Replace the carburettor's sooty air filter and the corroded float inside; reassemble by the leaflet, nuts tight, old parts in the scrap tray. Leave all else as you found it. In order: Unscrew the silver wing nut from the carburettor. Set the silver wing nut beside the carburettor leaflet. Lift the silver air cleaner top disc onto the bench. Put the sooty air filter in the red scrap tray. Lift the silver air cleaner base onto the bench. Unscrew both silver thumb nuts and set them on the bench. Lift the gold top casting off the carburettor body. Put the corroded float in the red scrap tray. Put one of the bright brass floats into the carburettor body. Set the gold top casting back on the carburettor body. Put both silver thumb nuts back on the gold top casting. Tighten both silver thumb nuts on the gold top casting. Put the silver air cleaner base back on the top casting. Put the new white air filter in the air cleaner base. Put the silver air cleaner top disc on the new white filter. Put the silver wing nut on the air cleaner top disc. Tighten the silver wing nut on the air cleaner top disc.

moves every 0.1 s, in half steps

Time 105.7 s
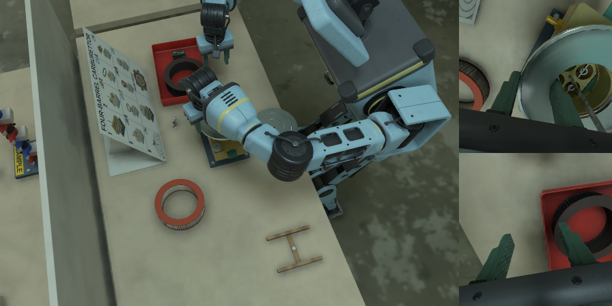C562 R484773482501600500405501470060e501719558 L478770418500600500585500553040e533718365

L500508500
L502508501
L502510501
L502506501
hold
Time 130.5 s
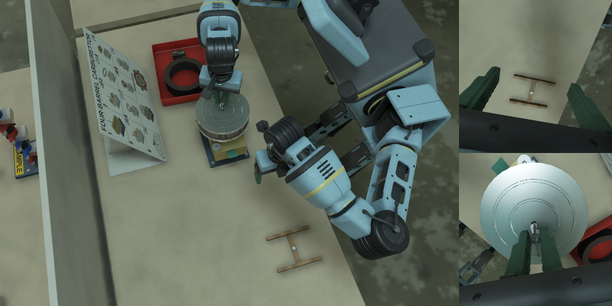C562 R490750426501600500402501519014e494708502 L529753368501600500596499529090e581722318

R501526496500500497500
R501528498
R500520500
R500518500
R500516500
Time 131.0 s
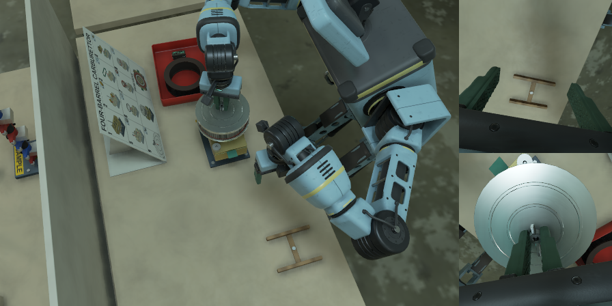C562 R490756425502600500402502519014e493711502 L529753368501600500596499530090e581722317

R499510502
hold
hold
R499506502500546500500
R499506502500594500500
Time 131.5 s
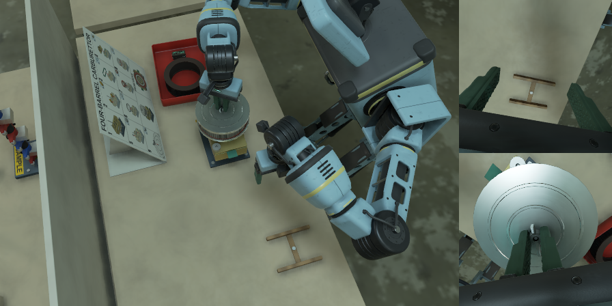C562 R490756425502600499409502542014e493711502 L529753368501600500596499530090e581722317

R499506502501610498500
R500506500501610498500
R502504501501610498500e504482501
R502504501501610498500
R503506500501608498500
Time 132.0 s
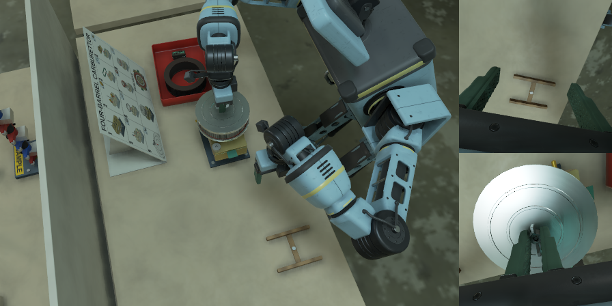C562 R490756426501600500490501599014e494707503 L529753368501600500596499529090e581722318

R501506498501608498500
R502506497501610498500
R502506497501602498528
R502506497500564497500
hold
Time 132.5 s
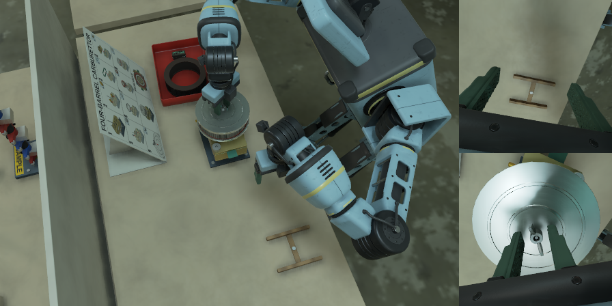C562 R490757425502600500564499577039e495704503 L529753368501600500596499530090e581722318

R500498500500504500500
R499498504500498500500
R495496521500484500500
R489494539500470500500
R491496543500464500500
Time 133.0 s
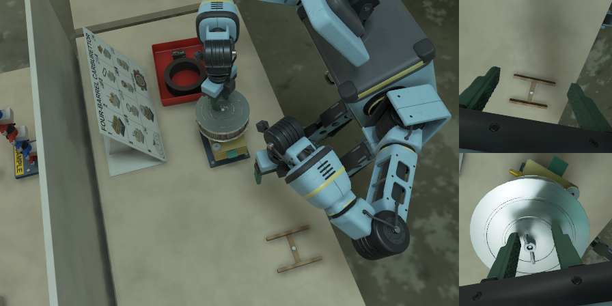C562 R489756430502600500555499584042e494704507 L529753368500600500596499530090e581722317

R497500535500464500500
R509500524500464500500e499498522
R521500518500462500500
R530500507500462500500
R532500494501462498500
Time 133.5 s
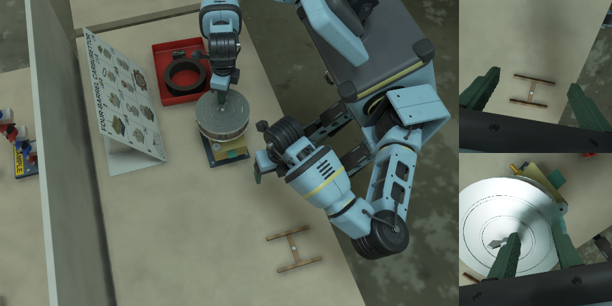C562 R492756436501600500520500598042e494705514 L529753368501600500596499529090e581722317

R527500483501462498500
R517500477501462498500
R503500470498462499500
R488500466498464499500
R472500474500464500500
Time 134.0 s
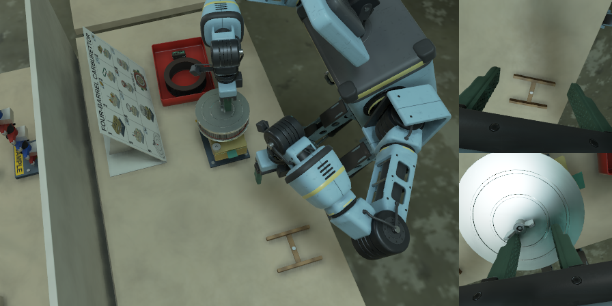C562 R493756429502600500484500599041e494706507 L529753368501600500596499530090e581722318

R461500479500462500500
R455498487499464502500
R455500497497466500500
R464500508500464500500
R475500517500464500500
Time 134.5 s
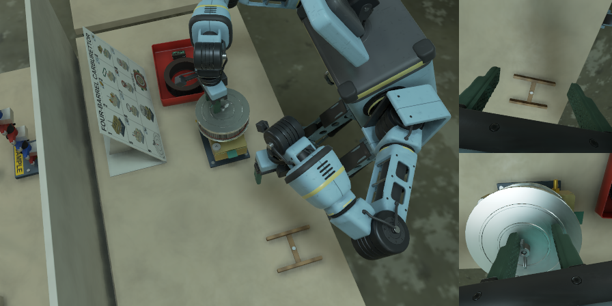C562 R483756428502600501451501587042e493709504 L529753368501600500596499530090e581722317

R488500523499464502500
R499500529499464502500
R513500527500462500500
R523500519500462500500
R528500509500464500500e500496510
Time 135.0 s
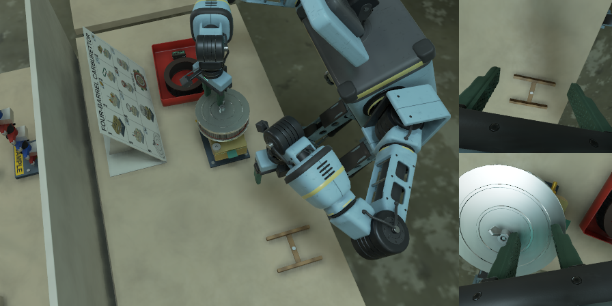C562 R485756434502600500424502565041e492711510 L529753368501600500596499529090e581722317

R528500496501464498500
R523500479501462498500
R517500467501462498500
R506500458500462500500
R495500446497464500500
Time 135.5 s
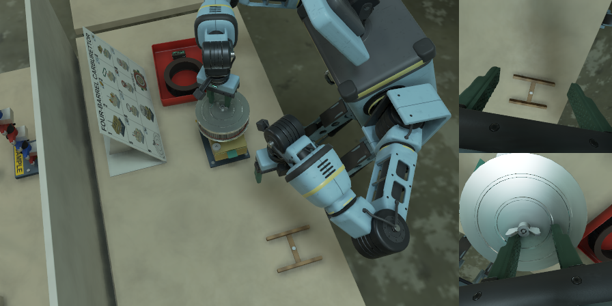C562 R488756428502600502406502534042e493711504 L529753368500600500596500529090e581722318

R481500451497466500500
R474500461497464500500
R473500480497464500500
R474500495499464502500
R474500508499464502500
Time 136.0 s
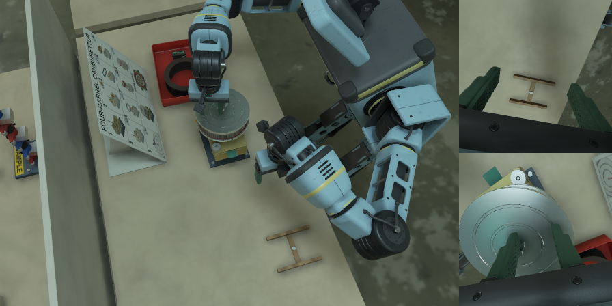C562 R483756421502600501400502503042e494712496 L529753368500600500596500530090e581722317

R479500519500464500500
R490500527500464500500
R500500530500464500500
R511500525500464500500
R522500514500462500500
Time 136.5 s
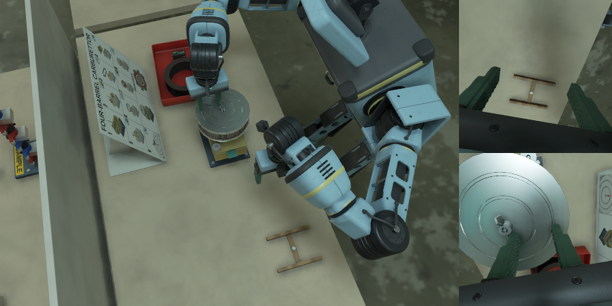C562 R481756427502600500405502469042e492714502 L529753368501600500596499529090e581722317

R530500500500462500500
R535500489500464500500
R538500476500464500500
R538500466500464497500
R525502483500478497500
